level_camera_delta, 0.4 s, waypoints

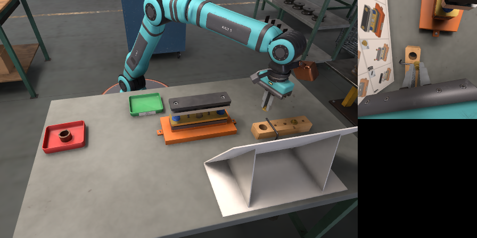R 326 540 643, 1 100 -1, -51 1 86, 12. Camera 668, 1 69 73, 100 -1 0

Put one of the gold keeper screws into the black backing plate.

R364444497500441501488
